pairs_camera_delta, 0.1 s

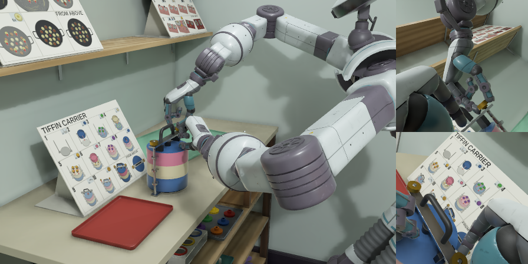R -70 -23 1560, -1 96 28, -99 3 -14, 10, tips 20 36 153, 24 79 155, 9 54 89. L -54 26 1463, -52 33 79, 19 94 -28, 4, tips 21 -41 153, 24 -75 155, 9 -54 93. Base. Camera 635, 1 -96 -29

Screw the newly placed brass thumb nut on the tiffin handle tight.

R: position x=+0 y=+1 z=-2 rotation rx=+0.2 ry=+22.4 rz=+7.1 grip=-10 thumb thumb_x=+2 thumb_y=+10 thumb_z=-2 index index_x=+1 index_y=-12 index_z=-3 middle middle_x=+0 middle_y=+0 middle_z=-3 | L: position x=-1 y=+6 z=+2 rotation rx=+0.0 ry=+0.1 rz=-0.2 grip=+16 thumb thumb_x=+2 thumb_y=+16 thumb_z=+3 index index_x=-1 index_y=+0 index_z=+0 middle middle_x=-1 middle_y=+0 middle_z=+0 | base forward=+0 left=+0 turn_left=+0.0
